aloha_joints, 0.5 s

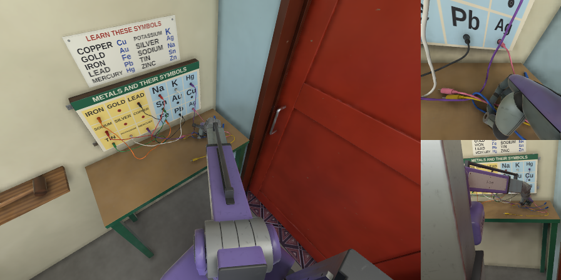R joints 40 73 131 23 -39 1, 633 -380 11, 22 31 -92, 70 -71 -7, 0, tips 18 39 104, 20 52 103, 7 32 77, -8 29 70, -16 30 60. Torso joints 656. Base. Camera 13 115 855, 48 -46 -74, -69 -72 0
[0.691, 1.275, 0.131, 0.393, -0.679, 0.020, 0.00, 0.018, 0.039, 0.104, 0.020, 0.052, 0.103, 0.007, 0.032, 0.077, -0.008, 0.029, 0.070, -0.016, 0.030, 0.060, 0.656, 0.000, 0.000, 0.000]

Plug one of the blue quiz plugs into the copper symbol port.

[0.706, 1.292, 0.128, 0.397, -0.701, 0.010, 0.00, 0.019, 0.050, 0.097, 0.023, 0.042, 0.095, 0.007, 0.032, 0.070, -0.008, 0.028, 0.063, -0.017, 0.031, 0.057, 0.656, 0.000, 0.000, 0.000]
